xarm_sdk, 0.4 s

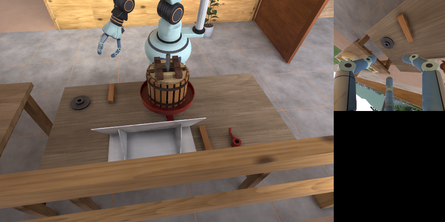R 219 -368 281, 23 -51 -83, 86 50 -7, 67, tips 0 -42 147, 36 21 147, -36 21 147. Base. Camera 1093 -151 809, -64 8 -76, 11 99 2
arm.set_servo_cartesian([219.3, -368.1, 280.5, -175.4, 33.8, 122.7])
arm.set_gripper_position(403)
arm.move_thumb(0.0, -41.6, 146.9)
arm.move_index(36.1, 21.1, 146.6)
arm.move_middle(-36.1, 21.0, 146.5)
base.move(0.0, 0.0, 0.0)

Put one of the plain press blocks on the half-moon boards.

arm.set_servo_cartesian([217.2, -368.0, 163.3, -176.6, 33.3, 122.3])
arm.set_gripper_position(406)
arm.move_index(36.2, 21.4, 146.5)
arm.move_middle(-36.3, 21.4, 146.5)
